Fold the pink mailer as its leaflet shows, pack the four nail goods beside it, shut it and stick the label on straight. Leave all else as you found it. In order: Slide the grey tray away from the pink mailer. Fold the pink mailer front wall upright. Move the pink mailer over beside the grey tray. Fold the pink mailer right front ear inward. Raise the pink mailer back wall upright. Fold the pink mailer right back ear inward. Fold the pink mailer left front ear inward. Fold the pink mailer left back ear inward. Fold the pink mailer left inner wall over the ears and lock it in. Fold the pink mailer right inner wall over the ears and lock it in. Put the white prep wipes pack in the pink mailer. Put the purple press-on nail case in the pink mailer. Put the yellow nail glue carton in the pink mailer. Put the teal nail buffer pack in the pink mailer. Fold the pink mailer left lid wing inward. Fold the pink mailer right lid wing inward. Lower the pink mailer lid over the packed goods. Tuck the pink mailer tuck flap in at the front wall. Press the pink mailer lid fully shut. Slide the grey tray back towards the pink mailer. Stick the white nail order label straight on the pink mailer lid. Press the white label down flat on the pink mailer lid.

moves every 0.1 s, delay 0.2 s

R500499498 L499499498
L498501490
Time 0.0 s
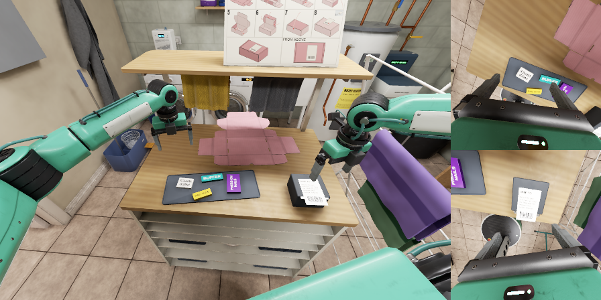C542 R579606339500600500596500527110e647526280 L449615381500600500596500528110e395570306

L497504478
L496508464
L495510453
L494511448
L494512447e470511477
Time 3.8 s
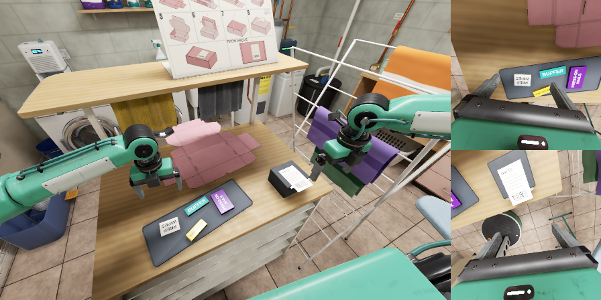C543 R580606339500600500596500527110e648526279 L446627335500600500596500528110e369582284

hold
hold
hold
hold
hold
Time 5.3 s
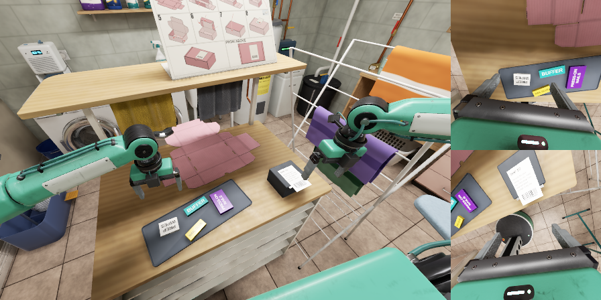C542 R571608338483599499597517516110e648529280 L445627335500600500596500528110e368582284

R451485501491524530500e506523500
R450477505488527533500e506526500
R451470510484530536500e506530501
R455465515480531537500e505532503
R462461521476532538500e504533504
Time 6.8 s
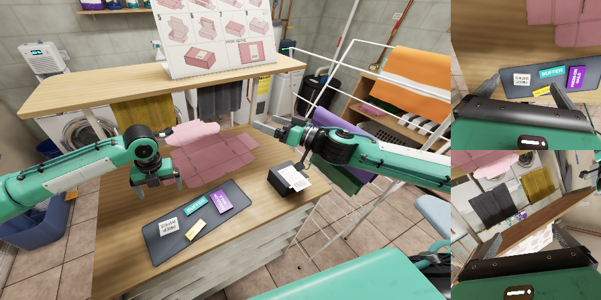C542 R530579373428506569434464434110e650573287 L445627335500600500596500528110e368582284

R499544498462520517500e487523517
R497543491466517513500e487519516
R496540485468516510500e487517516
R495535482471514507500e487516515
R495530480476511504500e487511514
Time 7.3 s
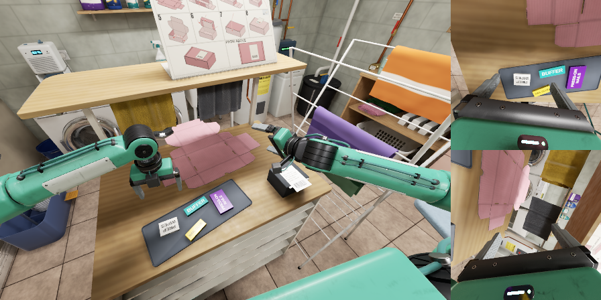C542 R532602376450539578446416507110e644585295 L445627335500600500596500528110e368582284

R495526480480509502500e489509512
R496520482483508501500e492509510
R497514485487506501500e493507508
R498508489492503500500
R499503494496501500500
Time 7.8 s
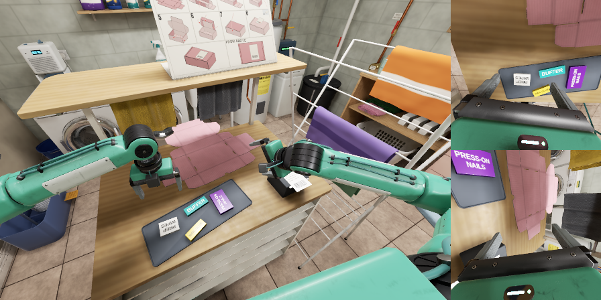C542 R529617367460565565459425551110e638591302 L445627335500600500596500528110e368582284

hold
hold
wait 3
R499498498
hold
hold
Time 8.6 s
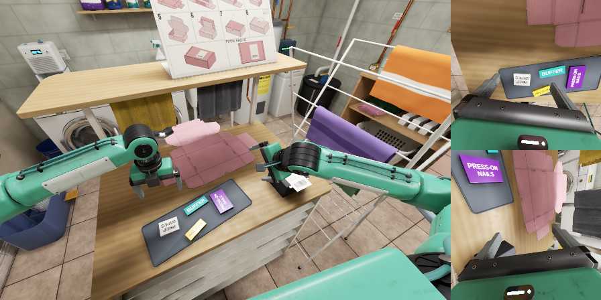C542 R529621364463572559462430561110e637591303 L445626335500600500596500528110e368582284

L506507505501497500500
L512516512502493501500
L518524518502489501500
L522528521502487501500
L523529523503487501500
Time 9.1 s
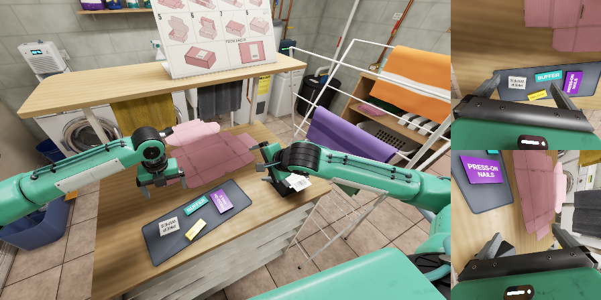C542 R529620364463572559462430561110e637591303 L449631339499600502594500535110e371584287

L522530522503487501500
L518534517503490501500
L513537512503493501500e520516506
L506531506502496500500e512512502
L502523501
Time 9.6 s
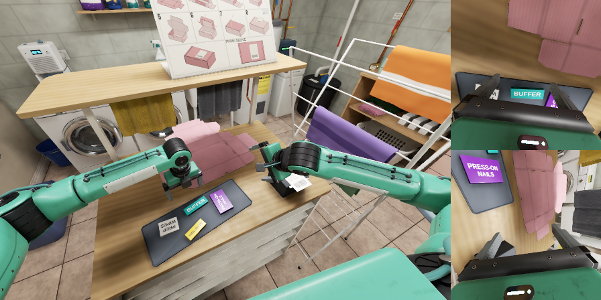C542 R529620364463572559462430561110e637591303 L460649350496600505584501555110e385593294

R499499498 L500516498
L500510498
L501505496500500500500
L503501494
L506501491500501500500
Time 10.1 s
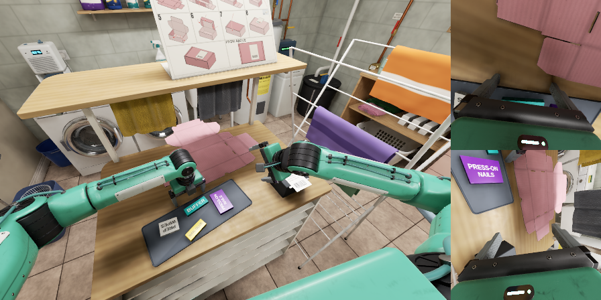C542 R529621363463572559462430561110e637591303 L462660352496600506582500557110e389599294

L508501488499503500500
L512501483499505500500
L514501480500506500500
L515501479500507500500
L514501479499507500500
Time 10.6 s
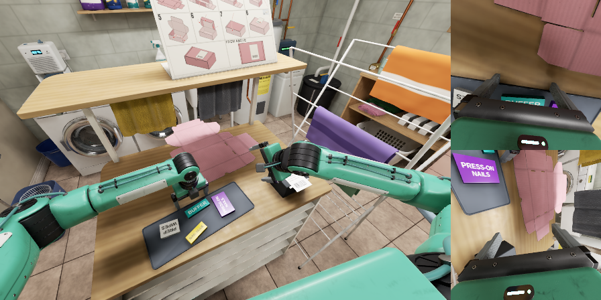C542 R529621363463572559462430561110e637591303 L466660347496600507585500553110e389599294

L512501481499506499500
L511501483499505499500e504501502
L509501486499503500500
L506501490499502500500
L503499495
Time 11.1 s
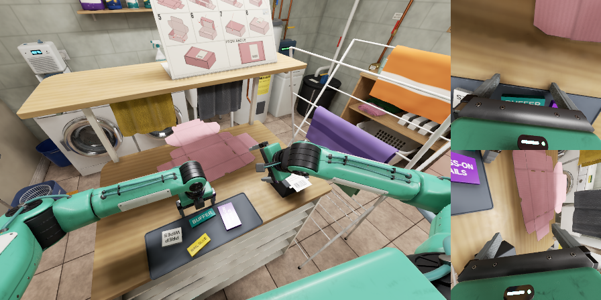C542 R529621363463572559462430561110e637591303 L472660338497600507590500544110e391600294

L500494499
L497479504
L496468506
L497476504
hold
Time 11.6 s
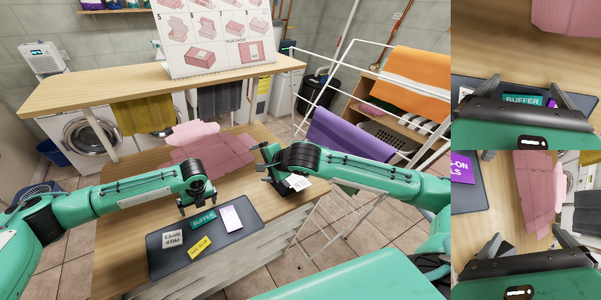C542 R529621363463572559462430561110e637591303 L473654338497600506591500543110e391599295

hold
hold
R493504507500501500490 L500499504500504500500
R486510517 L501499510500510500500
R480516526 L502499516499515500500
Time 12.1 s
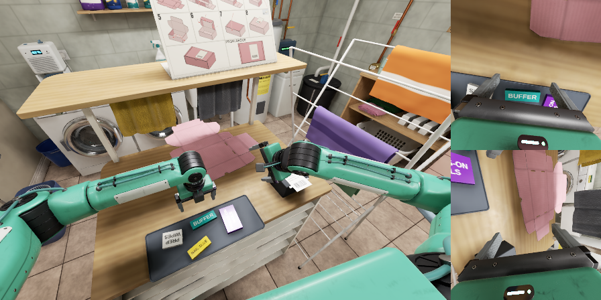C542 R528621364463572559462430561110e637591303 L472650339497600506591500542110e390596296

R477519530 L503499518499517500500
R476520532 L503498519500518501500e509489509
R475520532 L503498519500519501500
R475519532501500499500 L503498519499519500500
R476519531 L503498519499518500500
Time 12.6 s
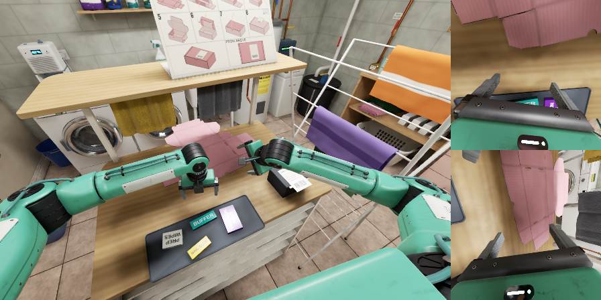C542 R517631380463572559462431561100e624603312 L474650349498600506599502513110e394592299

R482515524 L503498519500518500500
R488510516 L503499519500519501500
R494504507 L504498519500519501500
R498500501 L503498518500518500500
L503498518499518500500
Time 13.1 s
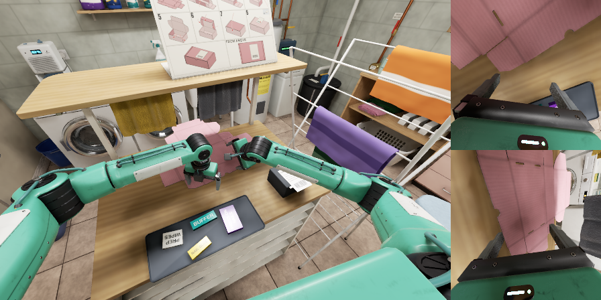C543 R507640393463572559462431561100e610610319 L476650360498600504597503476110e401589303

L503498519499519501500
L503498519500519501500e517492508
L503499519500518500500e516492507
L502498519500518500500
L503498519500519500500
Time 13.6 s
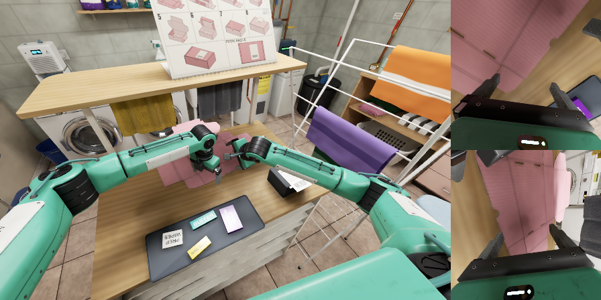C542 R507640393464572559462431561100e609611319 L478649371499600503583503444110e408585307

L503498519500519501500
L503498518500518501500
L502498514500514500500
L501498509500509500500
L500498504500505500500
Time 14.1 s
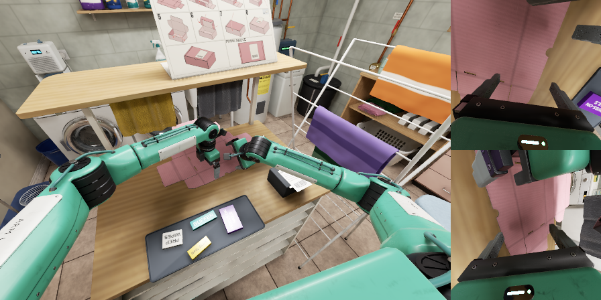C542 R507640393464572559462431561100e609611319 L480649381499600502561503421110e418583311

hold
hold
R498507497500501500500 L498508498500501500500
R497515496500503500500 L496516498500503500500
R497516496500503500500 L496519499501503500500
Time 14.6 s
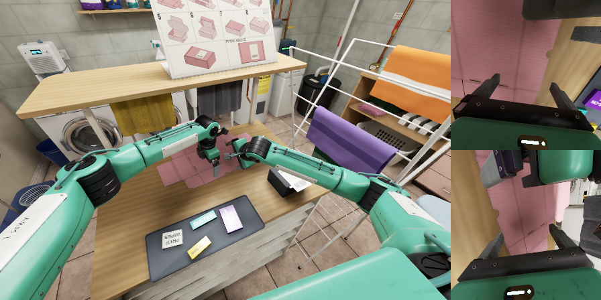C542 R507640393464572559462431561100e609611319 L480649384499600502553502415110e421582311

R497513496500503500500 L496517499501503500500
R498511497 L498513498
R499510498 L499510498
R500508499 L499509498
R499508499 L499509498
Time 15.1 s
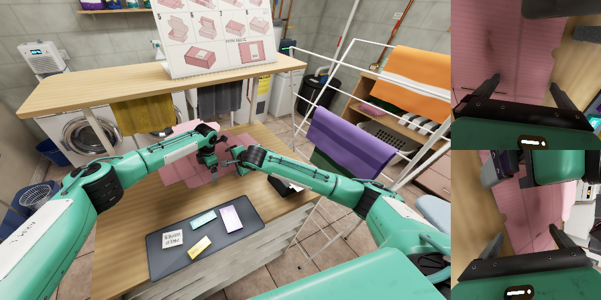C542 R506648392466572560465431563100e607615317 L479658384499600502549503413110e422587310

L499507499
R499508500
hold
hold
R500503503500498500500 L499509499499498500497
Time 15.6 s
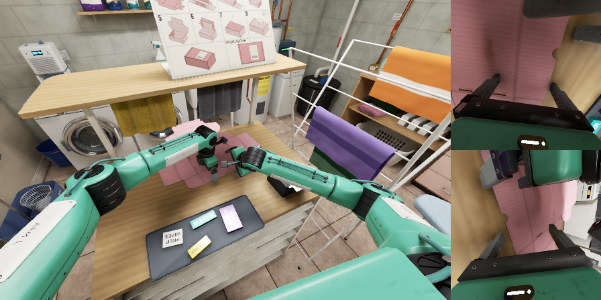C542 R506649393466572561465431563098e607616318 L479660385499600502549503413110e423588311

R500498506500497500500 L499510499499497500500
R500497508501498500500 L498510500
R498498506 L498510501499498499497
R497499503 L497510502
R497499503 L497510502498498499497
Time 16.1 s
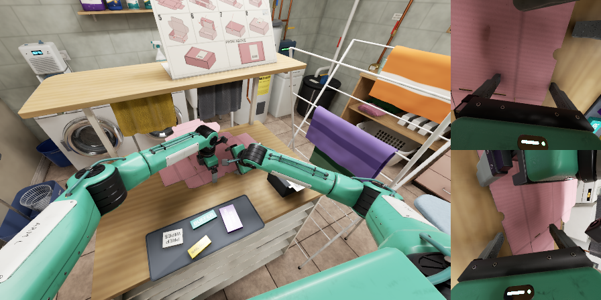C542 R506649395465572559463431562100e607614319 L479659385499600502550503414106e424588311

R497499504 L497509502496498498500
R497500504 L497507501493499496500
L497506500491499495500
R498499502 L497506499491500494497
R497499504 L497506499490500494500
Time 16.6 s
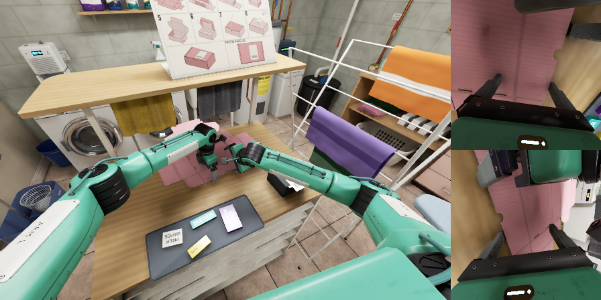C542 R505649397465572560463431562100e605615320 L478659386501600498552498414103e425588312

R495500508 L497506499490500495500
R493500510 L497507498493500496500
R493500510
R495499506
R497498503 L498509496496500498497
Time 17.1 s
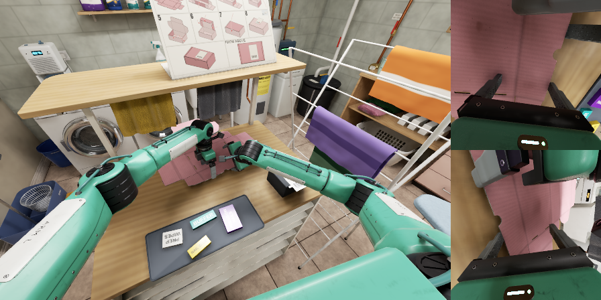C542 R503649400465572559463431562100e603615322 L478658387506599490552488415102e430588312

hold
hold
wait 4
L498509496496501498500
hold
hold
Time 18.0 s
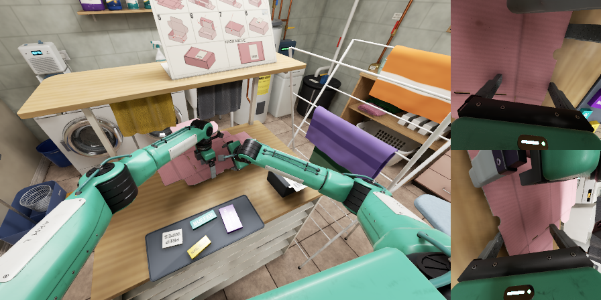C542 R502649401465573559462431562101e602615322 L478658387507599490552488415102e430588312

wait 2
R497497502 L498509496497501498503
R497493502 L499510495500501500500e500503499
R496489503 L499512495502501502500e496502498
R495485505500500501500 L498511495503501502500
R494483507499500500500 L498510496504500502476
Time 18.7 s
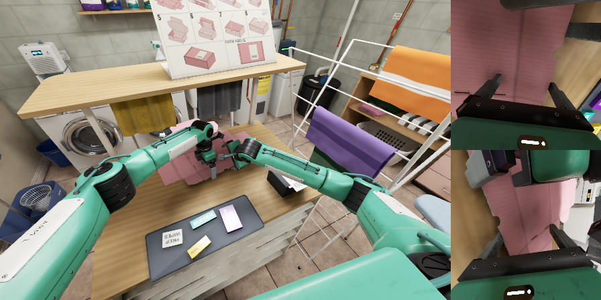C542 R502648401465573559462431562100e601614322 L478658387505600492552490415104e429587312

R493484509499500499500 L496508500503500502500
R492485509499500500500 L495505502501501501464
R494489508498500499500 L496503502500500501500
R496493507497501498500 L497500501501500501479
R497494504498501499500 L499498498503500501500
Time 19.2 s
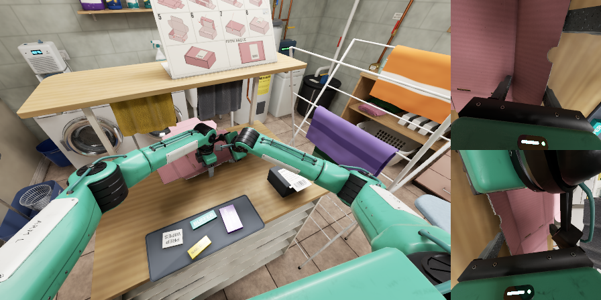C542 R500641405465574557461433563100e598611326 L477659388499600502552503414063e425587311

R499498499498501500460 L500498494503501501490
R507499494497505501460 L499496497500501500490
R515497491494510503460 L498496501497500499490
R519495490492514505460 L496497504495500497490
R520496489491515505460 L495498505493501496490
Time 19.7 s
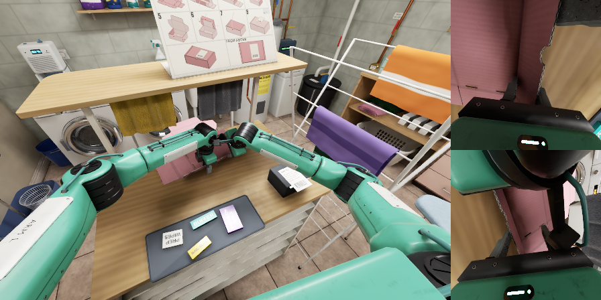C543 R501639405469578554465438570055e597609328 L476657388496600507552509415030e423585311

R517499491491515504479 L496498503495500497490
R515500493491516504500 L498498499498500498490
R510502490491516505500 L495499490499501499492
R504503485491515505500 L491499482499501500494
R501502484493513503500 L490500481
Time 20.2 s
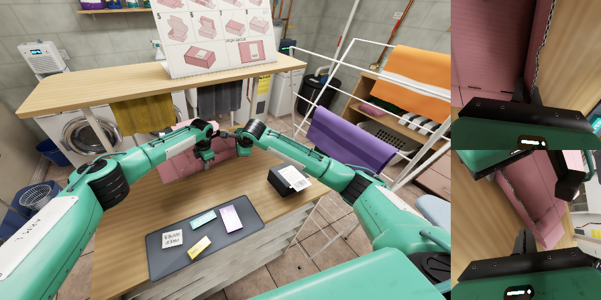C543 R511638400476584548493449586002e600610325 L474656390500600501552501414009e426585311

R499502486495510502500 L491500483
R499502488495508502500 L493499485e487500497
R499501487495508502500 L493499485499501499500e487498498
R498501486496508503500 L492500484e485500496
R497501484496508502500 L492500483e485503495
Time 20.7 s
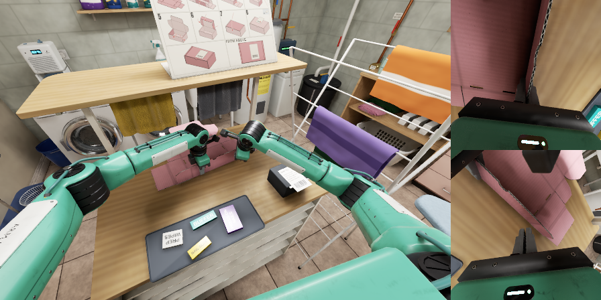C543 R512640393481589542515460591002e600613324 L470657381500600501551501414003e414586309

R498501484495508502500 L491499482499500500500
R498501484495509502500 L491499482
R497502483496509502500 L491500482499501500500
R496502483496508503500 L490500481
R496501482495508503500 L490500480
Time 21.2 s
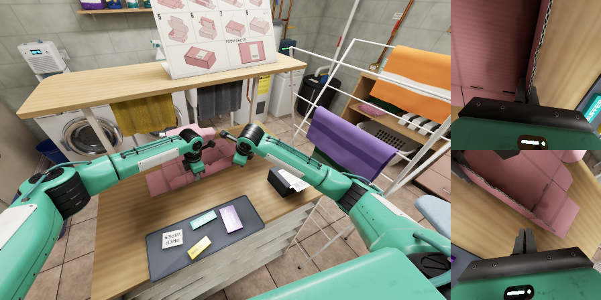C542 R511641385483591537532469590002e598616322 L466657372500600501550501413003e404586306

R496501482495509502500 L490500480499501499500
R496502481495509502500 L490500480
R496502481496508503500 L490500480
R496501481496508503500 L491500480499500500500
R497501481495508502500 L491500479499501500500
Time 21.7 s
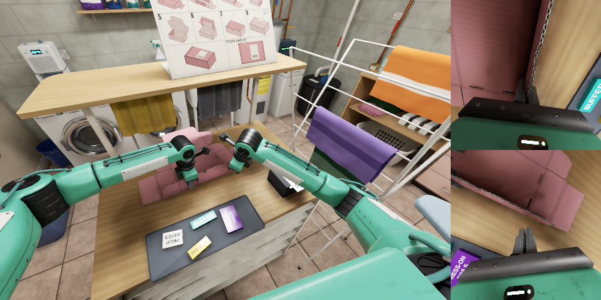C542 R509643376484593532547479586002e597620320 L461657362500600501548501412003e394587301

R496501481495508502500 L490500479
R496501481496509503500 L489499480
R496501481496509503500 L490499480
R496501481495508502500 L490500480500501499500e485499490
R495502482495508502500 L491500480e486497491
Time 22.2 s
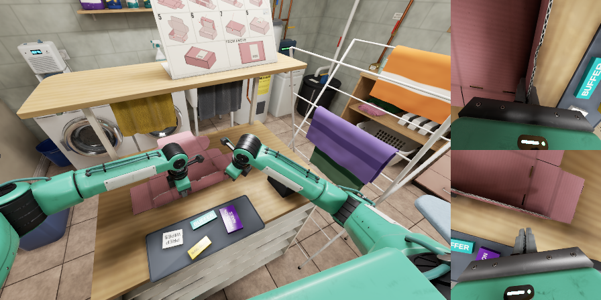C542 R507644367484595527560488579002e595625316 L456657353500600500547501412003e385587296

R494503483496509503500 L491499481
R494502485496509503500 L491499481499500500500
R494502485495508503500e494506497 L491500481499501500500
R493503486495508503500 L491500482
R493503488496509502500 L491500482
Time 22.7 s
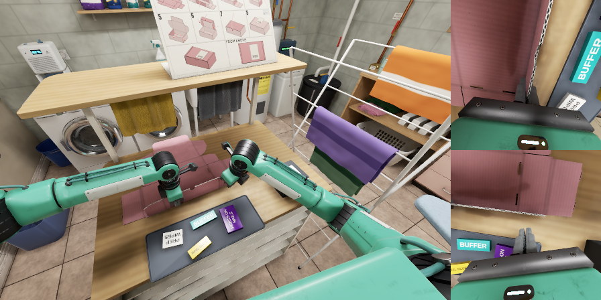C542 R504645357483596521574499567002e592630313 L451657342499600501546501411003e377586290

R493502489496508502500 L492499483499500499500
R493503488495508503500 L492499482499501499500
R491505486494511504500e495505496 L490500478
R489505486494512504500e498501500 L488500475
R488503494495507505500e497500501 L488500476500501500500
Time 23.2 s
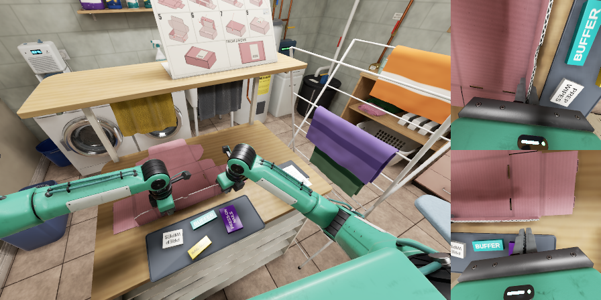C542 R500647351480597515584509554002e589634310 L446657332500600501544501410003e370586284

R487502506496501507500 L490500479
R483501514496498510500 L495500488499500499500
R479501517495498512500
R472500513494497512500
R467499507494497513500 L501499499
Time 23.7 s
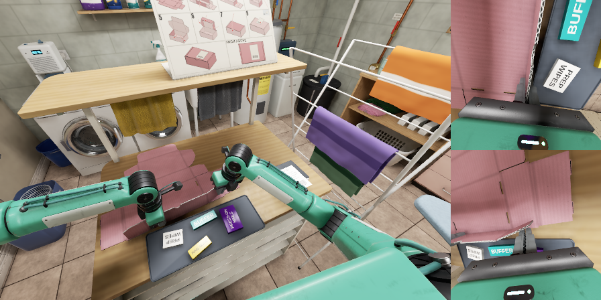C542 R492650353468595507585525546002e586635311 L441657323500600501544501410004e363586277

R465498501495497513500
R467497496495497513500
R472498486494497513500
R480499477495497512500 L501500498500501500490
R489499473496498509500
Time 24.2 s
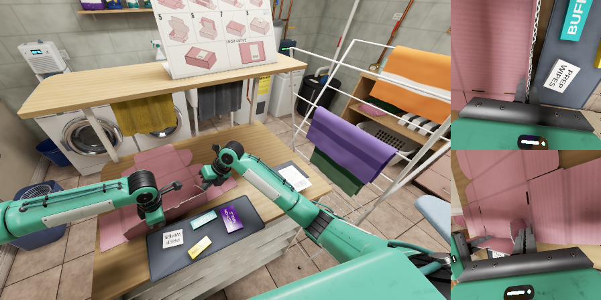C542 R475649354447584494573550546002e576638310 L441657323500600500544501410004e363586276

R496499474498499505500
R499499484
R500499494500500501500
L501499500499500499500
hold
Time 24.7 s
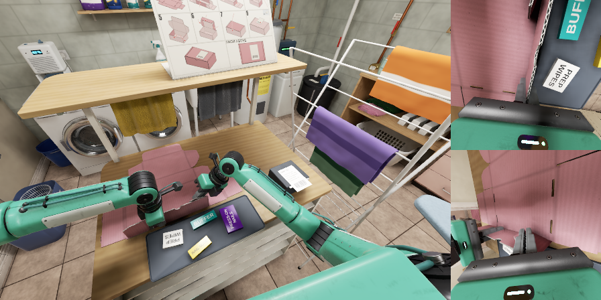C542 R470649344438577489566560545002e576644303 L441657323499600501543501410003e363586277

hold
hold
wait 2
R501500499 L502500500
hold
R501500499
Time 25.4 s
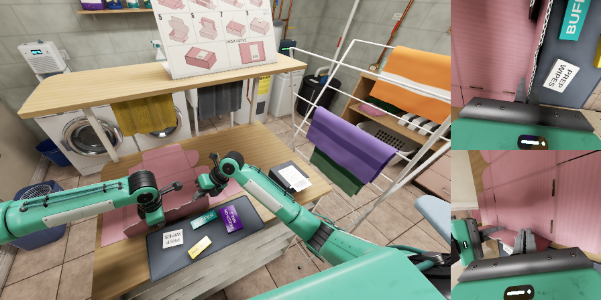C542 R470649344437577489566560545002e576644303 L442657323500600500543500410003e363586277

hold
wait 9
R502484502
R504469508500500500540 L501499499
R508467519498500500540 L501499498
R511474530496500499540 L502499496
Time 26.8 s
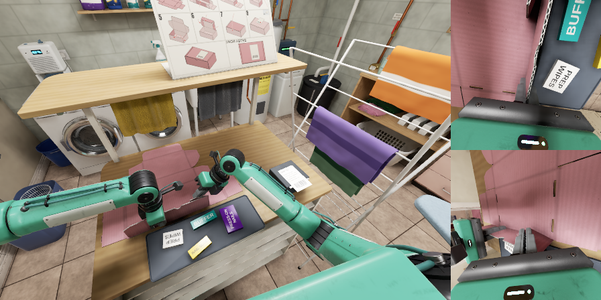C542 R471645345437577489566560545006e576643304 L442657323500600500543500410003e363586277

R514483537495500499521 L502500496
R515489541495500499500 L502499496
R516492542494500499500 L501495496501500498500
R515494542494500499500 L500490498502500496500
R512502541495500499500 L500488499502500495500
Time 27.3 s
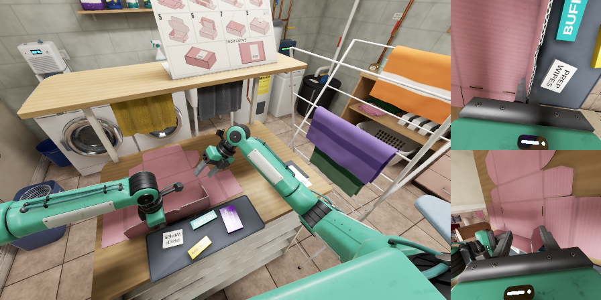C542 R477635361438577483567562541059e574634316 L442657322500600500543500410003e363586276

R507512538495500499500 L500489499502500495500
R500525532496500500500 L500493499501500496500
R494533525497500500500
R493533520497500499500
R491527515498500499500
